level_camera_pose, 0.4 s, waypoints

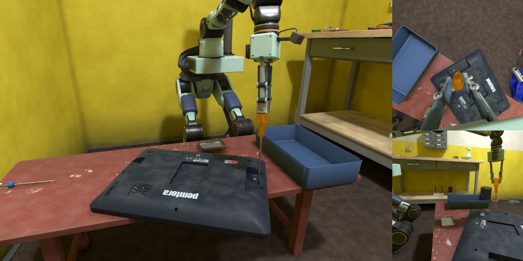R 187 173 646, 2 99 -15, -47 -12 -87, 32. Camera 443, 0 36 93, 100 1 0
R547543411502599485453488413032

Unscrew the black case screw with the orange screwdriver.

R546543411502599485417493445000
